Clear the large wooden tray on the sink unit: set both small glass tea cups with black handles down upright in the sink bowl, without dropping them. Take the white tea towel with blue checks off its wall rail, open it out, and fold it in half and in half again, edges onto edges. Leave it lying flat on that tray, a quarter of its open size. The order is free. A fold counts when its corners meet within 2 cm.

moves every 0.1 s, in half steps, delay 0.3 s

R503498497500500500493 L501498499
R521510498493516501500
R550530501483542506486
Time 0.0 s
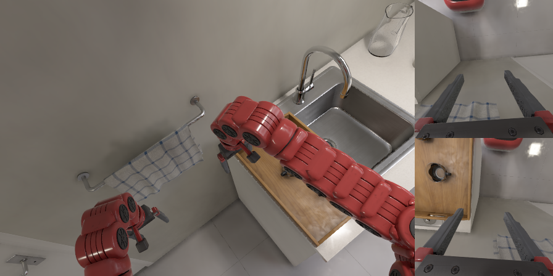C558 R487692335500600500418500443080e527628307 L418700287500600500418500443080e432631239

R575548504473566507500
R588556505469576509493e589536538 Le497500503
R589556504469578509500e598528535 Le497500503
R589554504469580509494e602520530 Le497500503
R586554504469580509500e602528525 L501498496
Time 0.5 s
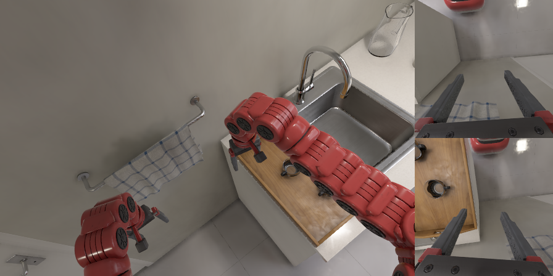C558 R495698336496599490406493466060e533633310 L418700287500600500418500443080e432631239

R586554507469580509493e603534521
R585554508469580509500
R585554508468580510493
R585554508468580510500
R585554511469580509493
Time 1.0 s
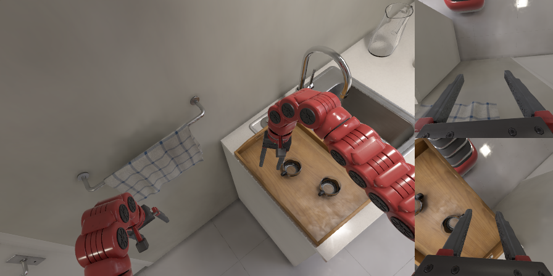C558 R514711338478594474405486527046e556639315 L418700287500600500418500443080e432631239

R585552511469578509500
R584552512469578509500
R567542509476562507500
R540522505486536503500
hold
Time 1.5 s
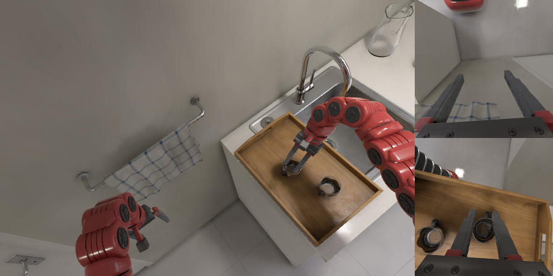C558 R530722340457586472434492575032e579649316 L418700287500600500418500443080e432631239

hold
hold
R499498496
hold
hold
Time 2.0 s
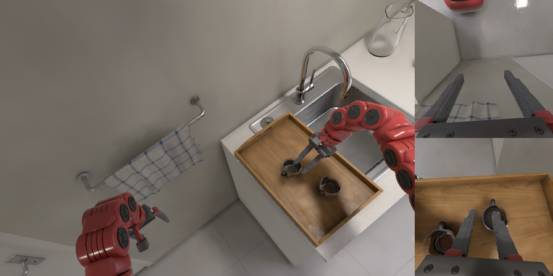C558 R539728342448581475458500591032e589653315 L418700287500600500418500443080e432631239

R501496493
hold
hold
hold
R500496497
hold
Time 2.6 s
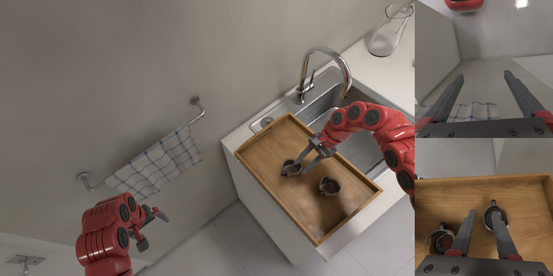C558 R539728342448582475457500590032e589653314 L418700287500600500418500443080e432631239

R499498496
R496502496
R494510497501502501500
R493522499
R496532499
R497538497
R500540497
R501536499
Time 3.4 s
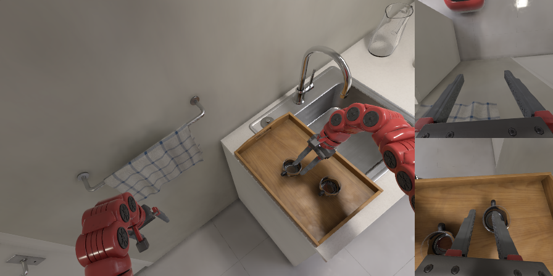C558 R538730342447581476458500591032e589654314 L418700287500600500418500443080e432631239

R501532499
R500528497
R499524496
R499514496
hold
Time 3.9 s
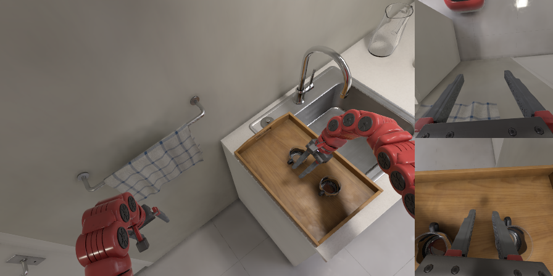C558 R538738342447581476458500591032e588660315 L418700287500600500418500443080e432631239

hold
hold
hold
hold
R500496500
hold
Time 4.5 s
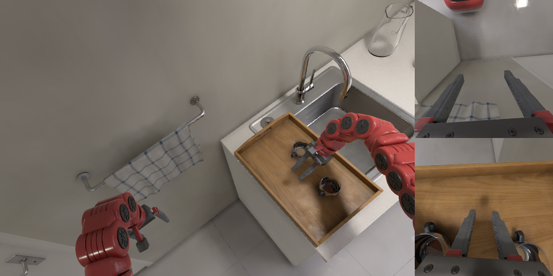C558 R538742341447581476458500591032e587662316 L418700287500600500418500443080e432631239

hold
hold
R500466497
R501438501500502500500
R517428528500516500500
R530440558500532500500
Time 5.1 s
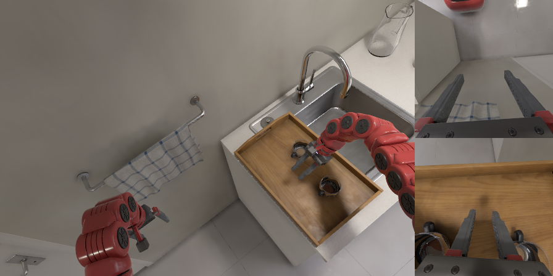C558 R538742342447581476458500591032e587662316 L418700287500600500418500443080e432631239

R544462583500544500500
R546484590499548501500
R536502572500538500500
R523514545500526500500 L500498497
R511526520
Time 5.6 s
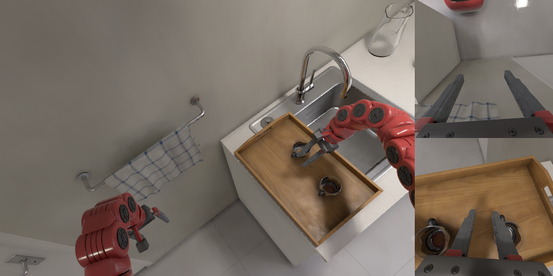C558 R543730352444582486476500597032e591654316 L418700287500600500418500443080e432631239

R506534506
R500538500501502499500
R500538497
R500534497
R500528497
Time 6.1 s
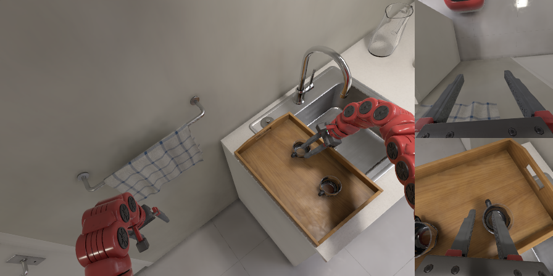C558 R547735361442581494490501600032e594657319 L418700287500600500418500443080e432631239

R500516497
R500506497
hold
hold
hold
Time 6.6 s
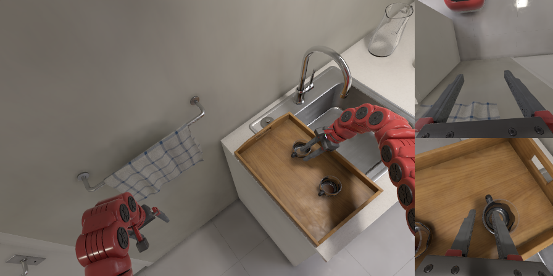C558 R547742361442582494491500600032e593663320 L418700287500600500418500443080e432631239

R500496497500500500496
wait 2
R499498496500500500496
hold
R500496497500500500496
R500496497
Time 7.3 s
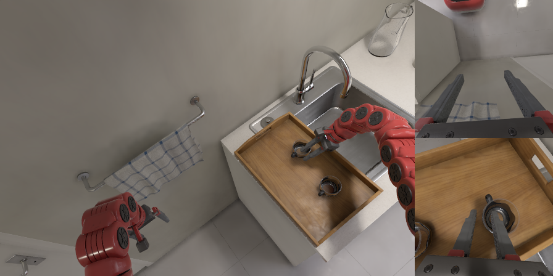C558 R547742361442582494491500600028e593663320 L418700287500600500418500443080e432631239

R500496497500500500496
hold
R500496497501500501496
hold
R500498497500500500497
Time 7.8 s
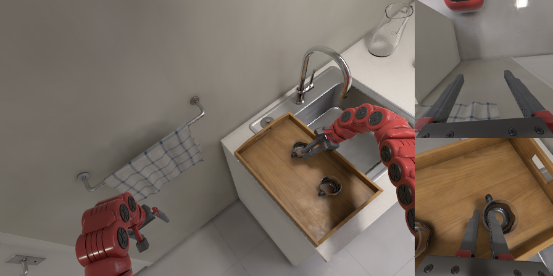C558 R547742361442582494491501600016e593664320 L418700287500600500418500443080e432631239

hold
R499498496500500500497
hold
hold
hold
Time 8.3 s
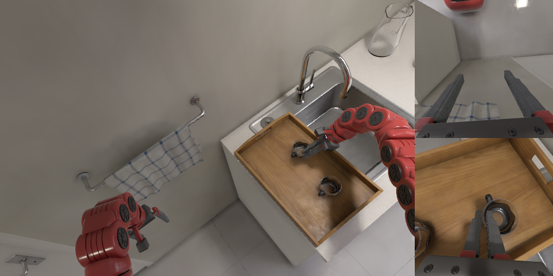C558 R547742361442581494491501600009e593664320 L418700287500600500418500443080e432631239

R500496497
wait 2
R510462501501502499500
R518428507501504499500e516448498
R535410515500512500500
R545418522499520501500
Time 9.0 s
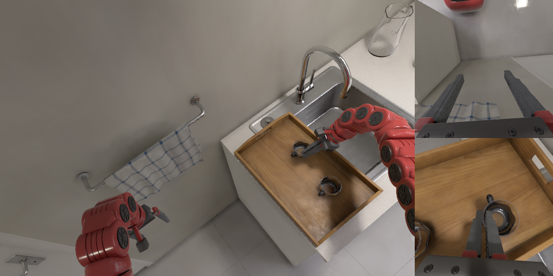C558 R547742361442581494491501600006e593664320 L418700287500600500418500443080e432631239

R562438536501534501500
R572458543501544501500
R588474550500556500500e547478478 Le497500503
R597484553500562500500e549492473
R599490556501566499500e545504469
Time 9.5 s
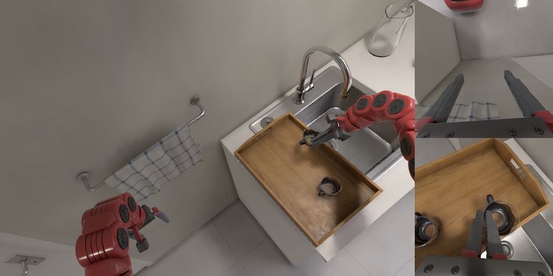C558 R555727365442582501502500600006e599651318 L418700287500600500418500443080e431631239

R601492554501566499500e538502473
R599496553501566499500e528502483
R595498552503566500500e523500483
R595502552503566500500e514496494
R594506547501564499500e508496497
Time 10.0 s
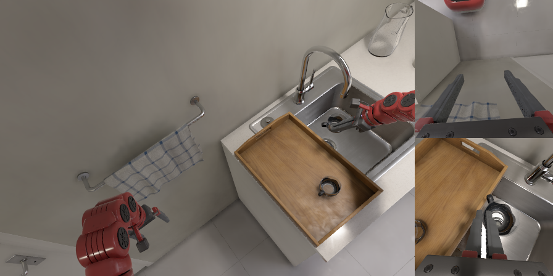C558 R575724378449582526546500589006e609649313 L418700287500600500418500443080e432631239

R594510547501562499500e503500508
R588518545501554499500e502508516
R581536543501542499500e503536525
R575548538501530499500e502564527 Le500502503
R552542524
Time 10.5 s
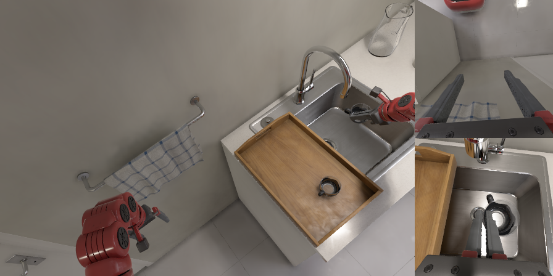C558 R598725390468582548584500554006e613648311 L418700287500600500418500443080e431631239

R531526508500508497500
hold
hold
R497496494
L500498497
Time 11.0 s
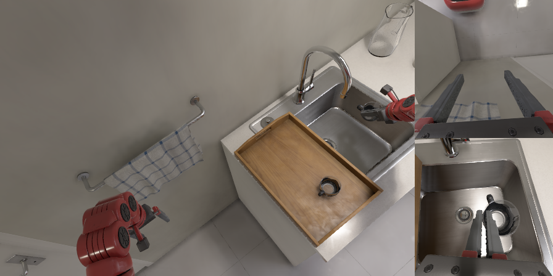C558 R611733397477581553592501539006e614658315 L418700287500600500418500443080e432632239

R499502496e497506503 L500504497e500500503
R500512497e497516503 L500512497e499510504
R500524497e497528503 L500526497e500524503
R499536496e496542501 L500538497e500540503
R499548496e496554501 L500550497e500548503
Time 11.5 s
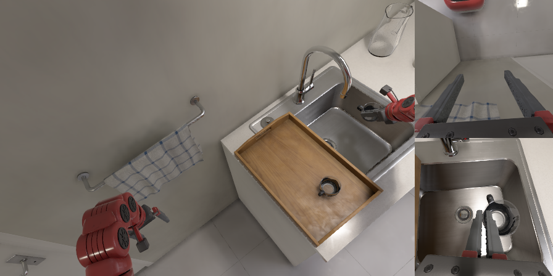C558 R610734397477582553592500539006e614658315 L418700287500600500418500443080e432632239

R499556496e494564500 L499556496e500552503
R500556497e496564501 L499558496e500556503
R500554497e496562501 L499556496e500556503
R500550497e496558501 L500554497e500556503
R499548496e496556501 L500552497e501554504
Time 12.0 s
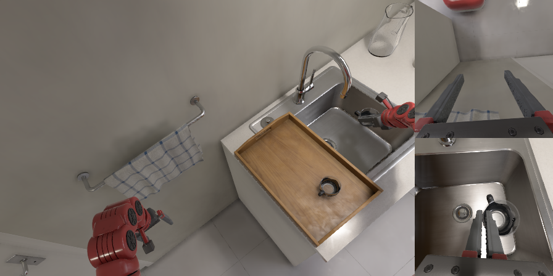C558 R610744397477582553592500539006e614667315 L418710287500600500418500443080e432640239

R500544497e496552501 L500548497e500550503
R500546497e496554501 L500548497e500550503
R500548497e496556501 L500550497e500552503
R499548496e496554501 L500550497e501554504
R499548496e497552500 L500550497e500552503
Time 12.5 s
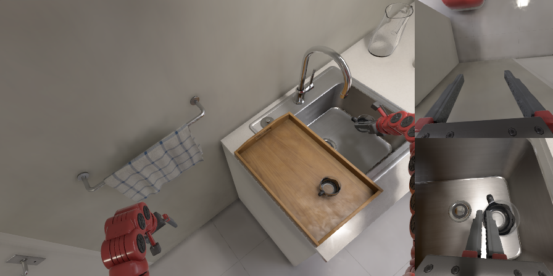C558 R610755397477582553592500539006e614679315 L418721287500600500418500443080e432652239

R499546496e497552500 L499550496e500552503
R500550497e496556501 L500552494e500554503
R500550497e496558501 L499554496e500556503
R500552497e496558501 L500552497e500556503
R500550497e497558500 L500552497e500556503
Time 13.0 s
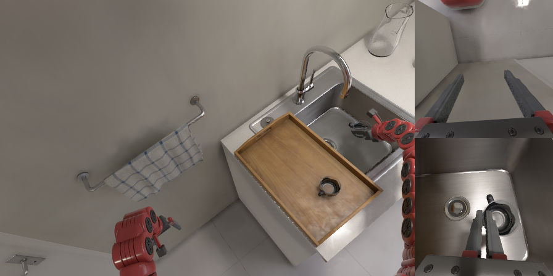C558 R610766397477582553592500539006e614691315 L418732287500600500418500443080e432663239

R500552497e497558500 L500554497e500556503
R500550497e497556500 L500552497e500556503
R499542496e499548501 L500544497e501550504
R497530497e499536501 L500532497e499542504
R500516497e499524501 L500520497
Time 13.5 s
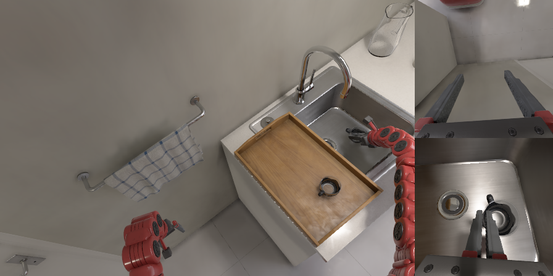C558 R611780397477582553592500539006e614703316 L418746287500600500418500443080e432675239

Re499512504
hold
hold
R497498497
R497500497
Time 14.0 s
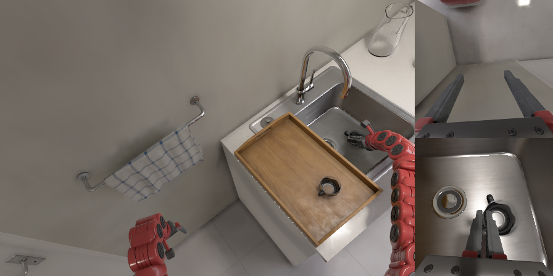C558 R611785397477582553592500539006e614710316 L418752287500600500418500443080e432683239

R499504496
R500506497
R500506497
R500506497
R500506497
R500506497
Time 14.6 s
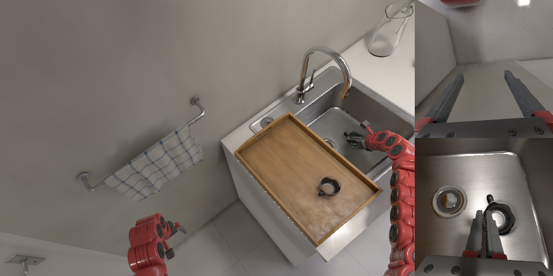C558 R610786397477582553592500539006e614711316 L418752287500600500418500443080e432683239

R499496496 L500498497
hold
hold
R500496497
hold
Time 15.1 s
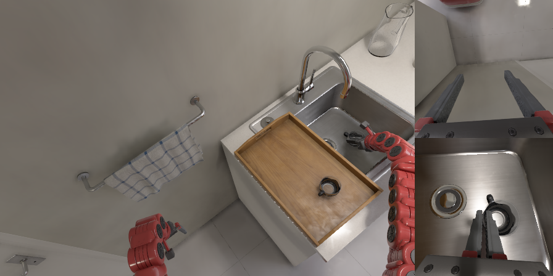C558 R610787397478582553592500539006e614712316 L418752287500600500418500443080e432683239

hold
R500496497500500500510
hold
hold
hold
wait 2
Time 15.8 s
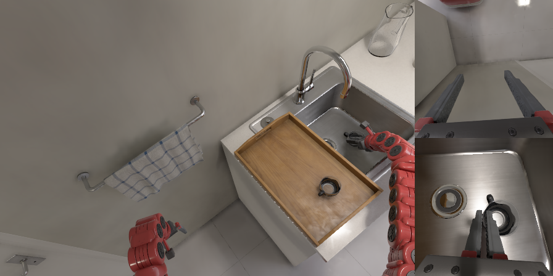C558 R610787397477582553592500539014e614712316 L418752287500600500418500443080e432683239

hold
R500490497 L500492497
R500480497e497484503 L500482497e500484503
R500468497e496472501 L500470497e500472503
R500456497e496460501 L499458496e499460504
R499446496e497452500 L499450496e499454504
R499436496e499442501 L500440497e499446504
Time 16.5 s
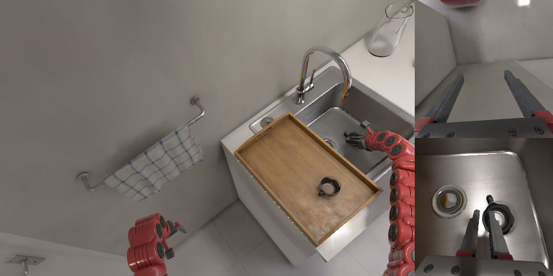C558 R610787397477582553592500539016e614711316 L418751287500600500418500443080e432683239

R499436496e497442500 L500438497e499444504
R497438497e496444501 L500438497e499442504
R497440497e496446501 L500440497e499442504
R499442499e496448501 L500442497e499442504
R500452497e497456503 L500454497e499452504
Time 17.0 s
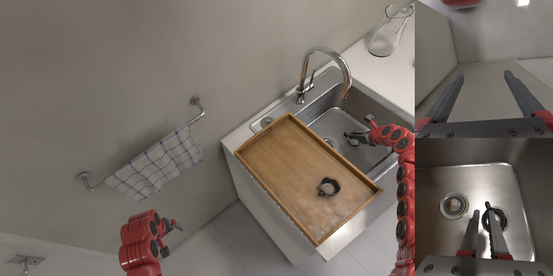C558 R610774397477582553592500539016e614699316 L418738287500600500418500443080e431672239

R500456497e496460501 L499458496e497456503
R499452496e497458500 L500452497e499456504
R499448496e497456500 L500450497e500450503
R501444496e499452499 L500446497e499446504
R500450497e496456501 L499452496e497450503
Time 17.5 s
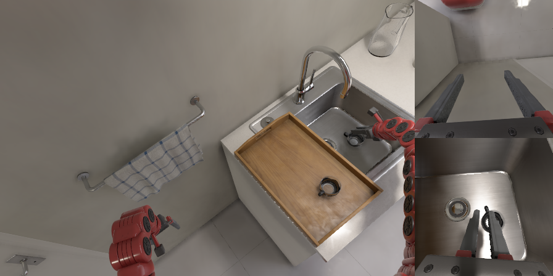C558 R610763397477582553592500539016e614688316 L418728287500600500418500443080e431661239

R500448497e497454500 L499450496e497452503
R497452497e497460500 L500454497e499456504
R500456497e496464499 L500458497e499460504
R499454496e497462500 L500454497e499456504
R499450496e496456501 L500450497e500454503
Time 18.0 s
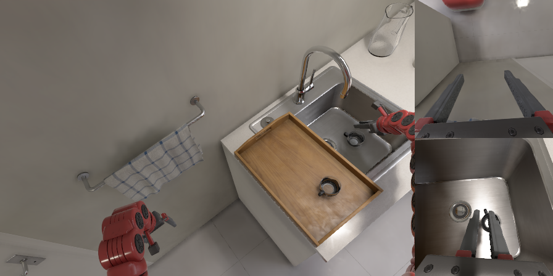C558 R610753397477582553592500539016e614677316 L418717287500600500418500443080e431650239

R499450496e497456500 L499452496e499452504
R500452497e496460501 L500456494e499456504
R500450497e496458501 L499452496e499452504
R500448497e496456501 L500450497e500452503
R499452496e497458500 L500454497e499456504
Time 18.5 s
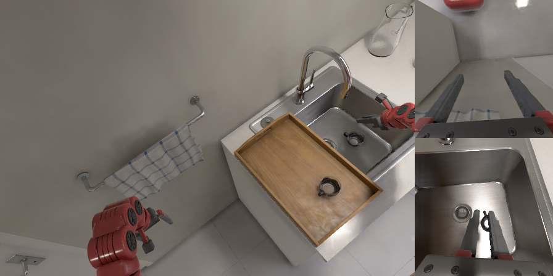C558 R610743397477582553592500539016e614667316 L418707287500600500418500443080e431641239

R499452496e497460500 L501454496e499454504
R499454496e494462500 L500456497e500452503
R500460497e494470500 L499462496e499454504
R499472496e496480501 L499474496e499470504
Re496490501
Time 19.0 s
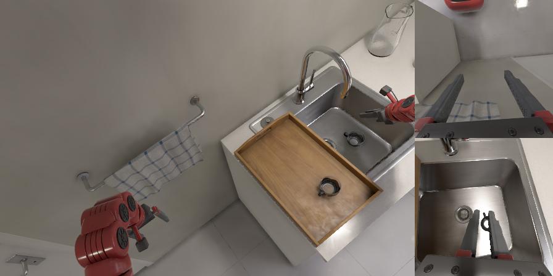C558 R610734397477582553592500539016e614658316 L418698287500600500418500443080e431631239

R500490497
L500496497
hold
hold
hold
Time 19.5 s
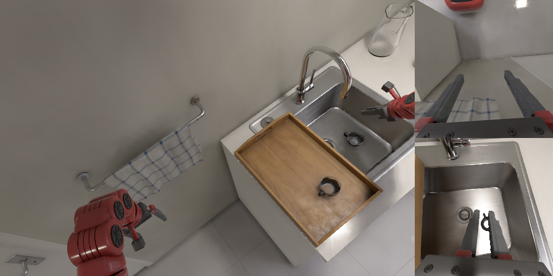C558 R610729397477582553592500539016e614653316 L418694287500600500418500443080e431625239

R477492461501474499503e517502474
R454492427501446499504e534512460
R440490399500426500500e536524449
R434488390500418503500e527534453
R434490387500418503500 L500498497
R433492386500416503504
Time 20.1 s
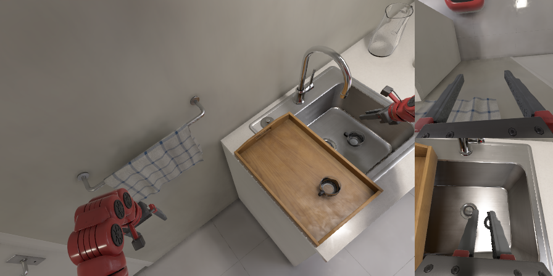C558 R606729390469582548583499555020e616653312 L418693287500600500418500443080e432625239

R436492386500416503500
R437492384497416503500 L499498496
R438492383497416503500e486498503
R441492383499416501504e489476514
R444492383499416501500e485454518
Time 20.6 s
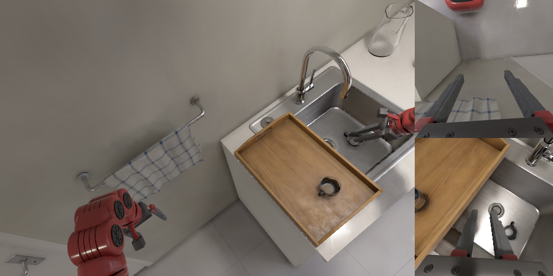C558 R593728367447582523538498593024e620659304 L418693287500600500418500443080e432626240

R445492382499416501500e476454519 L500498497
R448492382497416500500e463450523 Le497498503
R447490383499416501504e449452523 Le499498501
R448492387499416501500e437452524
R453492391497422500500e429458517
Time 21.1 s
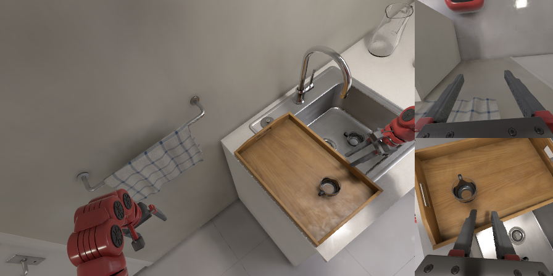C558 R582727345443582492484499599028e618654304 L418693287500600500418500443080e431625239

R470494422497444500500e445470513
Re470488507
R496496484
hold
hold
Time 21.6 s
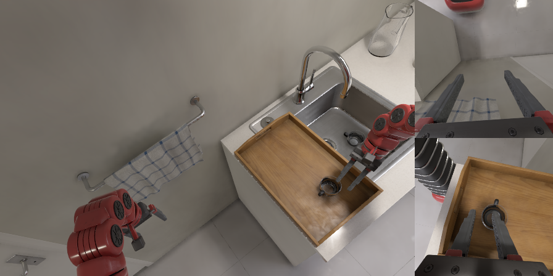C558 R572726323457582462433500574032e606644307 L418693287500600500418500443080e432625240

R497510497500498500500
R496522496
R496534496
R499540496
R499542496
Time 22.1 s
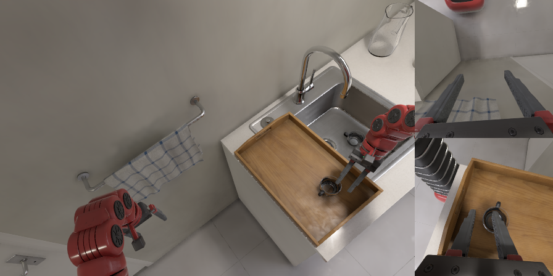C558 R571727321459581459429500571032e604644307 L418693287500600500418500443080e432625240

R500542494
R500538497
R500532497
R500528497
R499524496
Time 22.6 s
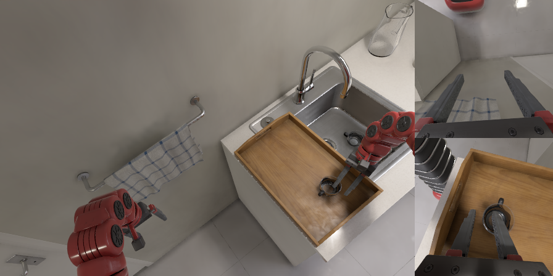C558 R571736321459581459429500571032e604650310 L418693287500600500418500443080e432625239

hold
hold
hold
hold
R500498497501500499496
